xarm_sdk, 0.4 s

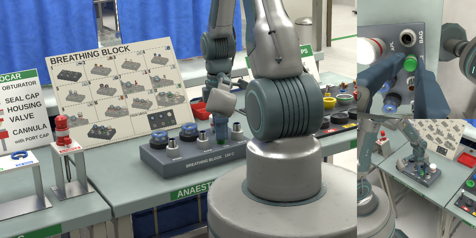R 442 -45 78, -1 0 -100, -97 24 1, 26. Base. Camera -941 559 673, 89 -31 -34, -35 -93 -6
arm.set_servo_cartesian([442.3, -44.9, 77.7, 179.5, 0.0, -104.1])
arm.set_gripper_position(250)
base.move(0.0, 0.0, 0.0)

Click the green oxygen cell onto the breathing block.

arm.set_servo_cartesian([443.0, -45.0, 67.6, 179.4, -0.1, -104.1])
arm.set_gripper_position(0)
